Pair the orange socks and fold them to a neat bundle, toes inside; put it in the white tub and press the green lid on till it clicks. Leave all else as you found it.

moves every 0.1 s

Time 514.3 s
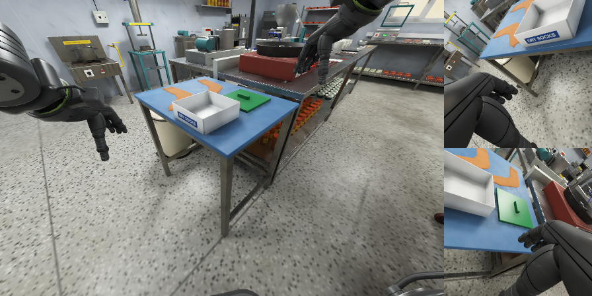C540 R553524350500600500483500599081t513490603i518589604m503590605r489590602l476588586e599501267 L439552316500600500517500401080t513510603i518411604m503410605r489410602l476412586e388510240

R500499499 L500499499
R500497499 L500497499
R500492499e500492501 L500492499e500492501
R500484499e500484501 L500484499e500484501
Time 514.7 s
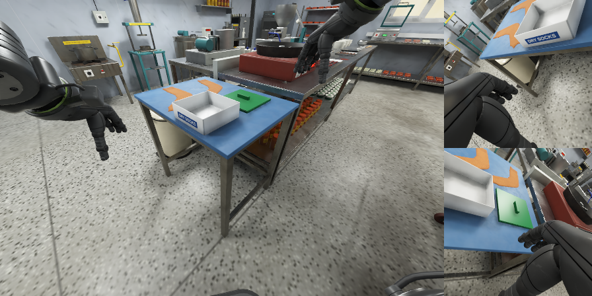C540 R553524350500600500483500599081t513490603i518589604m503590605r489590602l476588586e599502267 L439551316500600499517499401080t513510603i518411604m503410605r489410602l476412586e388511240

R500475498e500476500 L500476499e500476500
R500469498e498473501 L500469499e501474500
R500468499e498473501 L500468499e501473500
R500472499e499474501 L500471499e500474500
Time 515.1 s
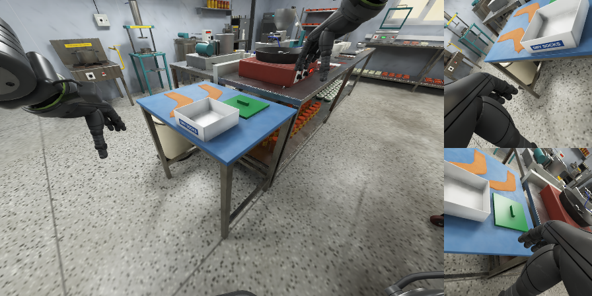C540 R553523350500600500483500599081t513490603i518589604m503590605r489590602l476588586e599502268 L439550316500600500517500401080t513510603i518411604m503410605r489410602l476412586e388511240

R500474499e499474501 L500474499e500474500
R500475499e500475500 L500475499e500475501
R500474499e499475501 L500475499e500475501
R500474499e499475501 L500475499e500475501
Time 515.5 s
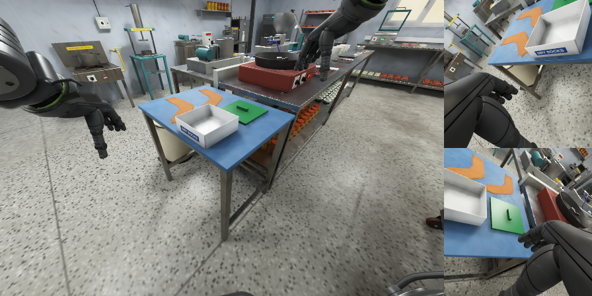C540 R553523350500600500483500599081t513490603i518589604m503590605r489590602l476588586e598502267 L439550316500600499517499401080t513510603i518411604m503410605r489410602l476412586e388511240

R500475499e500475501 L500475499e500475500
R500477499e501475500 L500477499e500475501
R500482499e502478500 L500483499e499478501
L500490499
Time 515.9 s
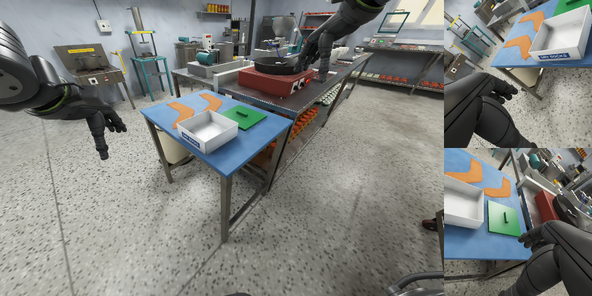C540 R553524350500600500483500599081t513490603i518589604m503590605r489590602l476588586e599502267 L439551316500600499517499401080t513510603i518411604m503410605r489410602l476412586e388511240

hold
hold
L500499499
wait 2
R501499498
R506498498501501501500
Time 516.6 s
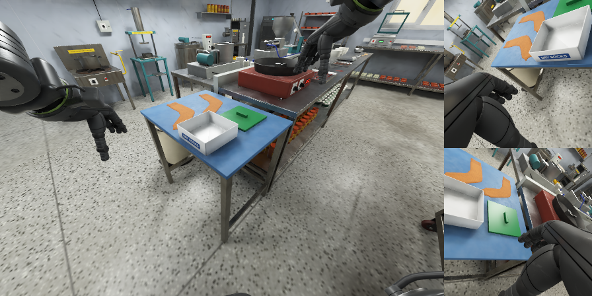C540 R553524350500600500483500599081t513490603i518589604m503590605r489590602l476588586e599501267 L439551316500600499517499401080t513510603i518411604m503410605r489410602l476412586e388510240

R514498497501503502500
R525497495502506504500e513506488
R536498492502509506500e518509482
R545500489503510509500e524515476
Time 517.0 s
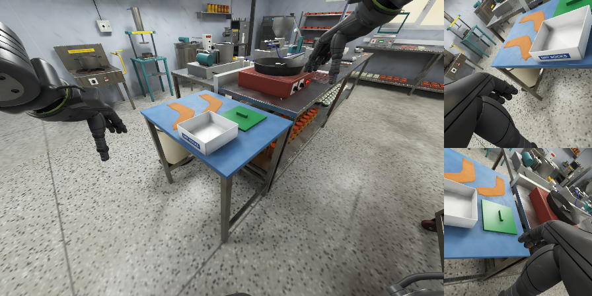C540 R561524349495600502490498599081t513490603i518589604m503590605r489590602l476588586e604503263 L439552316500600499517499401080t513510603i518411604m503410605r489410602l476412586e388510240

R550505487503511511500e528522474
R553511486503512514500e531530473
R551518486502512516500e533538475
R545526487501510519500e533546478
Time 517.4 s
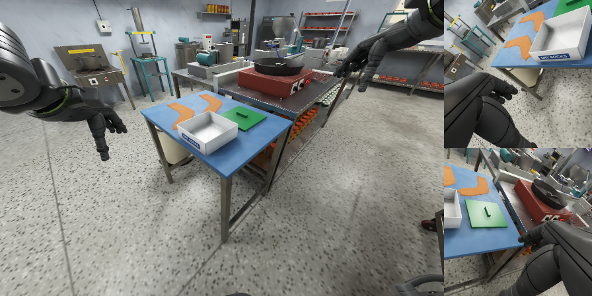C540 R579527345479598507505493600081t513490603i518589604m503590605r489590602l476588586e615514254 L439552316500600499517499401080t513510603i518411604m503410605r489410602l476412586e388510240

R536535490500507520500e530553485
R526543496499504520500e526558494
R514551504498502519500e521563504
R498556512497498517500e515564516
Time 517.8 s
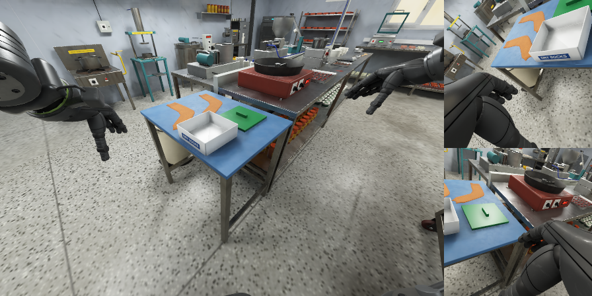C540 R589541344456589509513496599081t513490603i518589604m503590605r489590602l476588586e625534251 L439551316500600499517499401080t513510603i518411604m503410605r489410602l476412586e388510240

R478557519496493514500e508561529
R455552523497488510500e498554542
R434544524498484506500e490545552 Le500500500
R419533522499480502500e482533558 Le500500500
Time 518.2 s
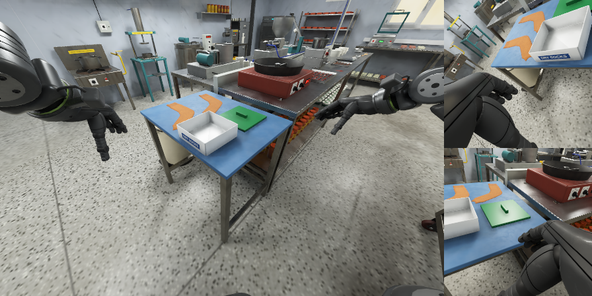C540 R576561351443582499501502600081t513490603i518589604m503590605r489590602l476588586e625555263 L439552316500600499517499401080t513510603i518411604m503410605r489410602l476412586e387510240

R408521518501478497500e475518563
R403512512503477492500e470502563
R405506505506477488500e466490559
R412501498508478485500e464478552 Le500500501
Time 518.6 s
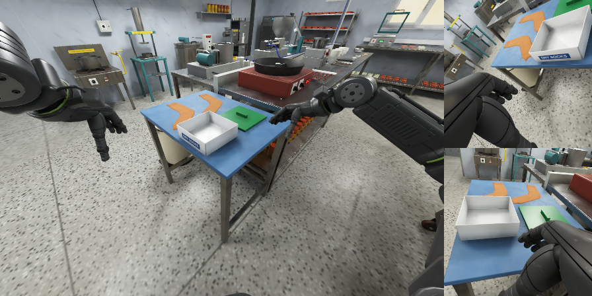C540 R547567356449585487477501597081t513490603i518589604m503590605r489590602l476588586e615558285 L439552316500600499517499401080t513510603i518411604m503410605r489410602l476412586e388510240

R422499493509481483500e463469544
R434498491510483481500e464465536
R446497491511486481500e467462527
R458498492511488482500e469462520
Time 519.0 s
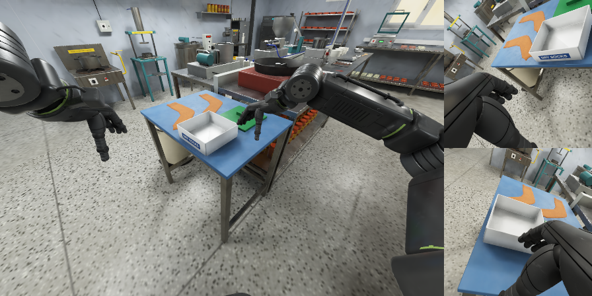C540 R519567353475596488452499588081t513490603i518589604m503590605r489590602l476588586e602546299 L439552316500600499517499401080t513510603i518411604m503410605r489410602l476412586e388510240

R469498493510491483500e474465513
R478498495509493485500e477470509
R486498496508495488500e482476505
R491499497506497492500e487483503
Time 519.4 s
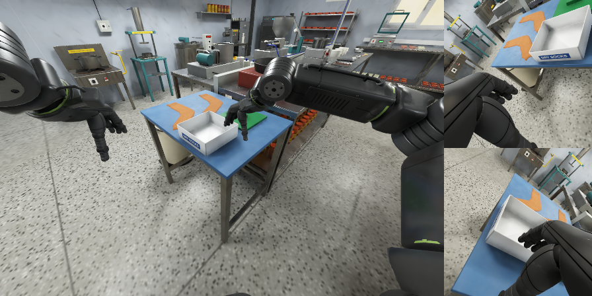C540 R510567352495600498443499582081t513490603i518589604m503590605r489590602l476588586e594534302 L439552316500600499517499401080t513510603i518411604m503410605r489410602l476412586e388510240

R496499498503499495500e493490501
Re496495501
hold
hold
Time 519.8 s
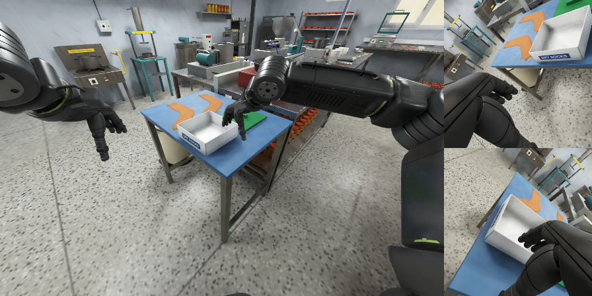C540 R509567352499600500442499582081t513490603i518589604m503590605r489590602l476588586e592532303 L439552316500600499517499401080t513510603i518411604m503410605r489410602l476412586e388510240

hold
hold
R500499498
hold
hold
R501499499
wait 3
B501501499
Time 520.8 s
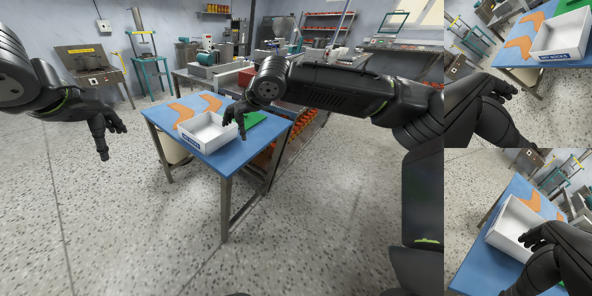C540 R509567352499600500443499582081t513490603i518589604m503590605r489590602l476588586e592532303 L439552316500600499517499401080t513510603i518411604m503410605r489410602l476412586e388510240

B503505496
B505510492
B507514489
B510519486
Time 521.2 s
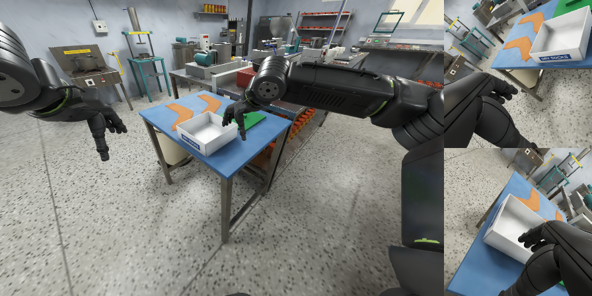C540 R509567352499600500443499582081t513490603i518589604m503590605r489590602l476588586e592532303 L439551316500600499517500401080t513510603i518411604m503410605r489410602l476412586e388510240

B513523482
B516527478
B518531475
B520535472
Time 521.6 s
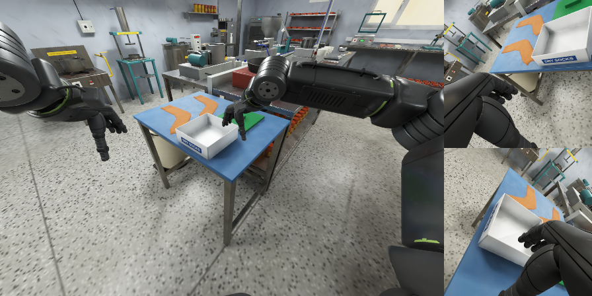C540 R509567352499600500443499582081t513490603i518589604m503590605r489590602l476588586e592532303 L439551316500600499517499401080t513510603i518411604m503410605r489410602l476412586e388510240

B522539469
B524543466
B526546464
B528548461
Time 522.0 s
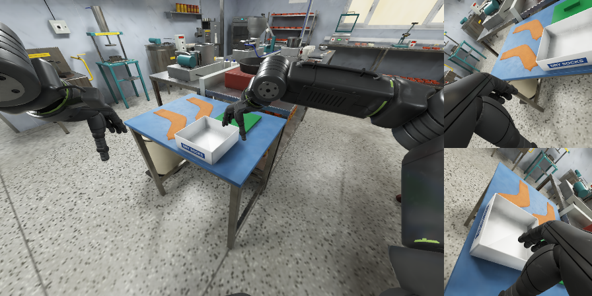C540 R509567352499600500443499582081t513490603i518589604m503590605r489590602l476588586e592532303 L439551316500600500517500401080t513510603i518411604m503410605r489410602l476412586e388510240

B530551459
B532554456
B534557454
B535559453
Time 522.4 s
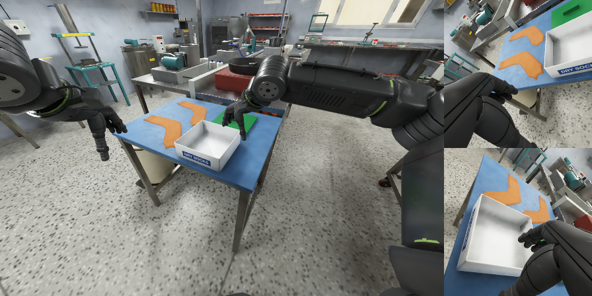C540 R509567352499600500443499582081t513490603i518589604m503590605r489590602l476588586e592532303 L439551316500600499517500401080t513510603i518411604m503410605r489410602l476412586e388510240

B536560452
B537562450
B537563449
B538564449
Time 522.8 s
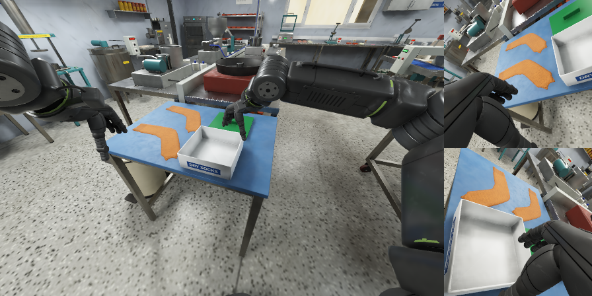C540 R509567352499600500443499582081t513490603i518589604m503590605r489590602l476588586e592532303 L439552316500600499517499401080t513510603i518411604m503410605r489410602l476412586e388510240

B539564448
B539565447
B539565448
B538564448
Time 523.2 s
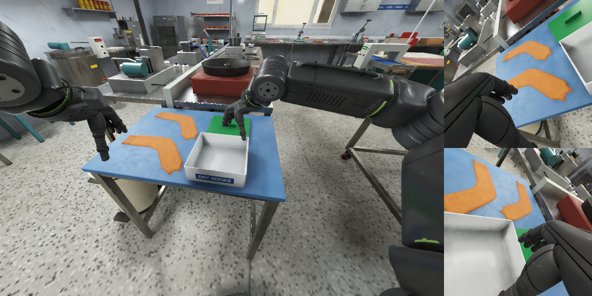C540 R509567352499600500443499582081t513490603i518589604m503590605r489590602l476588586e592532303 L439552316500600499517499401080t513510603i518411604m503410605r489410602l476412586e388510240

B538563449
B538563449
B537562450
B536560451
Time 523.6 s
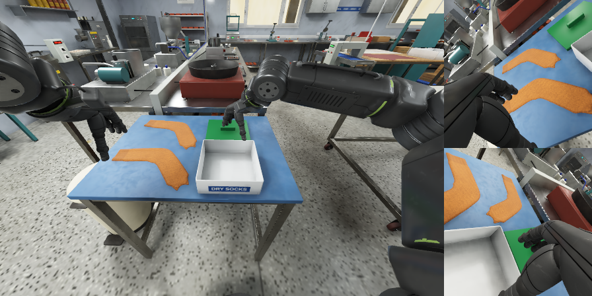C540 R509567352499600500443499582081t513490603i518589604m503590605r489590602l476588586e592532303 L439552316500600499517499401080t513510603i518411604m503410605r489410602l476412586e388510240

B534558453
B533556455
B531554457
B530552459
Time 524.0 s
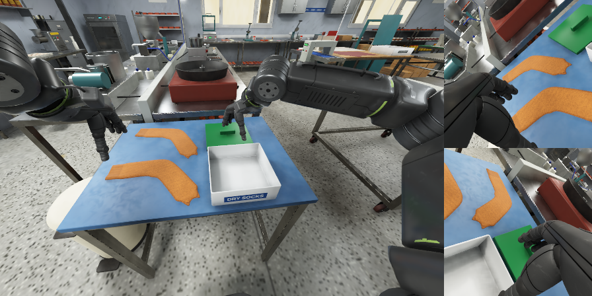C540 R509567352499600500443499582081t513490603i518589604m503590605r489590602l476588586e592532303 L439552316500600499517499401080t513510603i518411604m503410605r489410602l476412586e388510240

B528549461
B527545464
B525542466
B522538469
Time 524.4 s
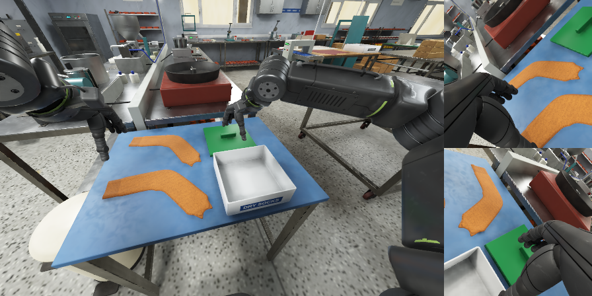C540 R509567352499600500443499582081t513490603i518589604m503590605r489590602l476588586e593532303 L439552316500600499517499401080t513510603i518411604m503410605r489410602l476412586e388510240

B519535472
B517531476
B515527479
B513522482
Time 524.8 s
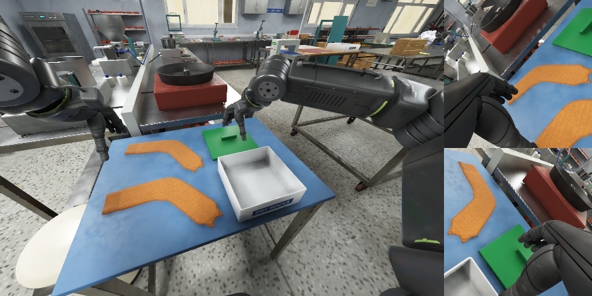C540 R509567352499600500443499582081t513490603i518589604m503590605r489590602l476588586e593532303 L439552316500600500517499401080t513510603i518411604m503410605r489410602l476412586e388510240

B510518485
B508514489
B505510493
B502505496
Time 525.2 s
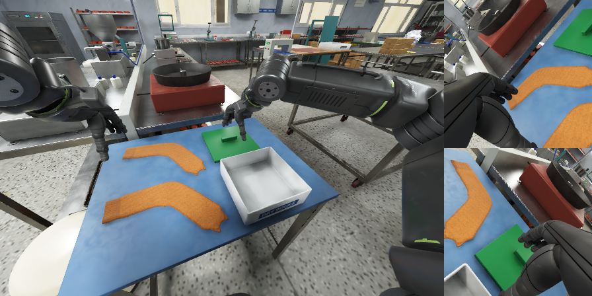C540 R509567352499600500443499582081t513490603i518589604m503590605r489590602l476588586e592532302 L439552316500600499517499401080t513510603i518411604m503410605r489410602l476412586e388510240

hold
hold
hold
hold
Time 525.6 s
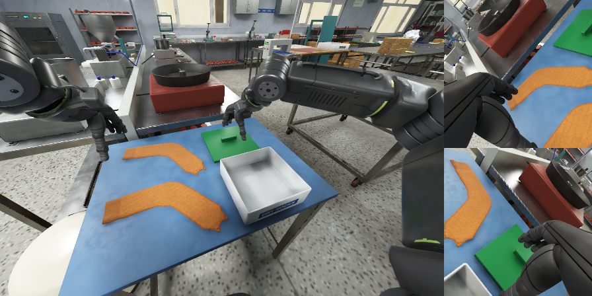C540 R509567352499600500443499582081t513490603i518589604m503590605r489590602l476588586e592532303 L439551316500600500517500401080t513510603i518411604m503410605r489410602l476412586e388510240

hold
hold
hold
L500500499m500501500r500501500
R498501499500499500500t500506501i500494501m500494500r500494500l500496502 L498502502501503501500t500494501i500506501m500506500r500506500l500504502
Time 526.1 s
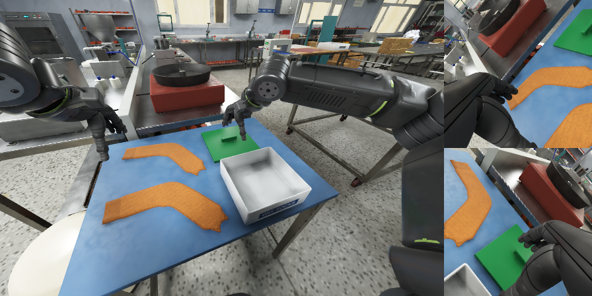C540 R509567352499600500443499582081t513490603i518589604m503590605r489590602l476588586e592532303 L439552316500600499517500401080t513510603i518411604m503411605r489410602l476412586e388510240

R495503500500498500500t500511501i500489501m500488500r500488500l500491504 L495505507502506502500t500489501i500511501m500512500r500512500l500509504
R491506501500497500500t500511501i500487501m500488500r500488500 L491510513503512503500t500489501i500513501m500512500r500512500l500508504e491516507
R487509501500496500500t500502500i500497500m500501500r500494500l500496502 L487515519504516505500t500496501i500501500m500501500r500506500e486524509
R482513502500494500500t500511500i500496500m500499500r500495500l501496502 L482521526506522506500t500484500i500507500m500503500r500505500l500505502
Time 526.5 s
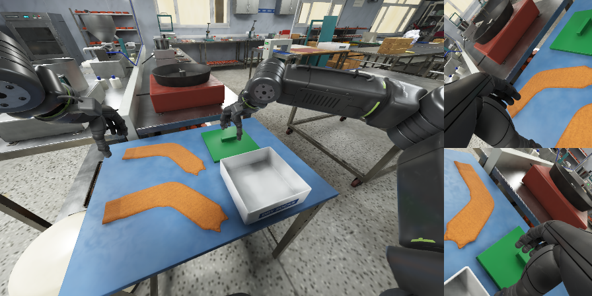C540 R507568352499600500440499580065t513500605i518577606m503578605r490578602l476580589e590532304 L437554319497600502507502400065t513500605i518423606m503422605r490422602l476420590e385515242

R478515502501492500500t500502500i500499500m500497500r500498500 L478525531507527508500t500496500i500503500m500504500
R476517502501492500500t500504500i500496500m500495500r500497500 L476528535508530509500t500499499i500503500m500505500
R475517502501491501500i500498500m500495500 L474529536509532509500t500498500i500502500m500503500
R475518502500491501500t500510500i500496500m500499500 L474529537510532509500t501484499i500509500m500505500
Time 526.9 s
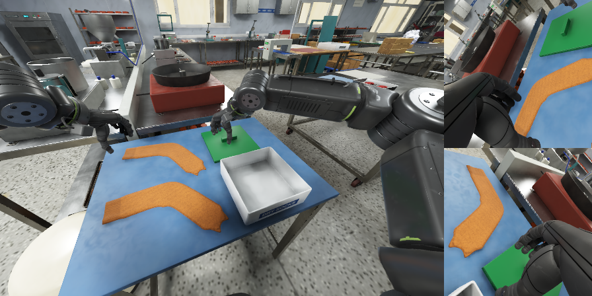C540 R498575353499600501432499574059t513504605i518574606m503576605r490575602l477577591e585535308 L428564333489599513469510405057t513495605i518426606m503425605r490425602l476424591e380525245

R475518503500491501500t501523498i500490500m500496500 L473530537510532509500t500498500i500500499m500501500
R475518503501491500500t500502500i500499500m500499500 L473530538510532510500t500505500i500498500l501501501
R475518503501491500500t500492500i500503500m500499500 L473530538510532510500
R475519503501491501500e478508510 L473530539509532510500i500498500
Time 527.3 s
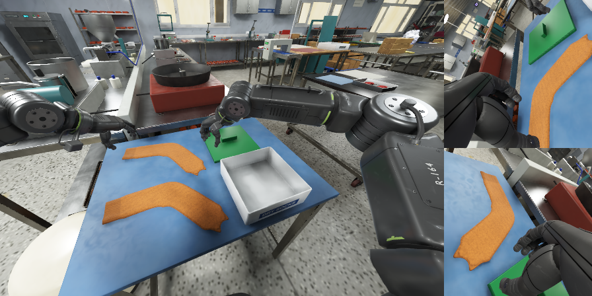C540 R489581355499600501424499565048t513512605i518571606m503574605r490575602l477576591e578539312 L418575347487595529433513427054t513493605i518426606m503426605r490425602l477425592e378535250

R475520503500492501500 L473532539509532509500l500499500
R476521503500492501500 L473533539509531509500
R476522503501492501500 L473533538509530509500
R477523502501493501500 L475533535508527508500
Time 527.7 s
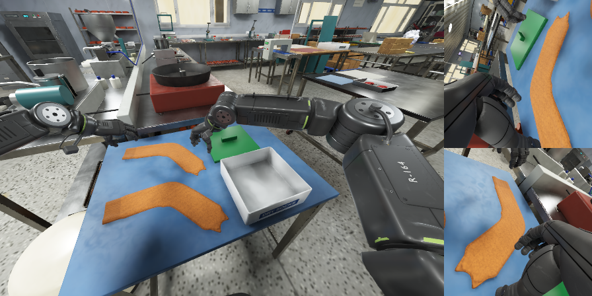C540 R480589356498600501418498557056t513505605i518574606m503574605r490575602l477576591e570542315 L408587361491590542410510458056t513495605i518426605m503426605r490425602l477424591e382546262

R479525502501494500500 L478533532507523507500e527526543
R483530501500496500500 L482536527505516505500
R486534501 L485537524504509504500
R489534501 L488535519
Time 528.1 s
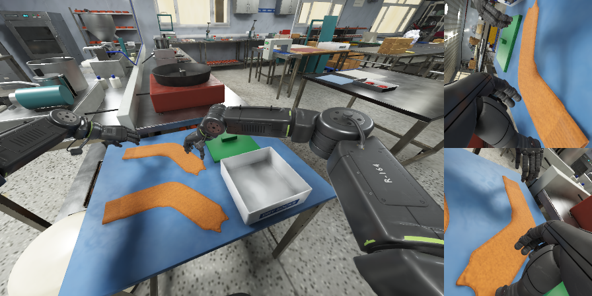C540 R473599357499600501415498552056t513505605i518574606m503574605r490575602l477576591e563548317 L401599372497587549402507481056t513495605i518426605m503426605r490425602l477424591e391555276

R491530500 L491530514
R495519499501499500500 L495518507
L498508502
hold
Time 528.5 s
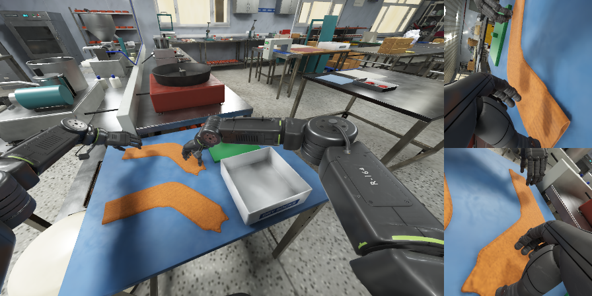C540 R470608357499600501414498552056t513505605i518574606m503574605r490575602l477576591e560553318 L398608376496586550402507481056t513495605i518426605m503426605r490425602l477424591e397561282

hold
hold
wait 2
L502497498
L503497497
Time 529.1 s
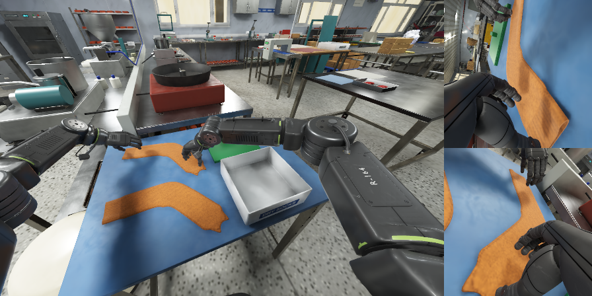C540 R470608357498600501414498552056t513505605i518574606m503574605r490575602l477576591e560553318 L398608376496586550402506481056t513495605i518426605m503426605r490425602l477424591e397561282

hold
hold
hold
R502506500500501501500m500499500r500499500l500498501 L501505499500501500500t500502499i500501500m500501500r500501500l500501500
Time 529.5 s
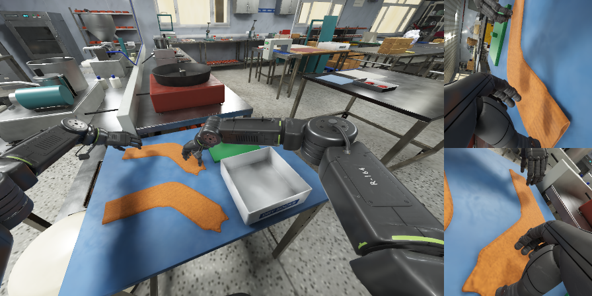C540 R470608357498600502414498552056t513505605i518574606m503574605r490575602l477576591e561553318 L399607376496586550402506481056t513495605i518426605m503426605r490425602l477424591e397561281

R502511500t500504500i500496500m500495500r500495500l500494501e497505501 L501510499t500498499i500505500m500505500r500505500l500505500
R502514500l500495500e499505500 L501513499l500505500
R501512499m500495500r500495500l500497500 L502512499t500495500i500505500m500505500r500505500l500505500
R500507499t500504500i500496500m500495500r500495500l499501499 Lt500494500i500505500m500505500r500505500l500506500
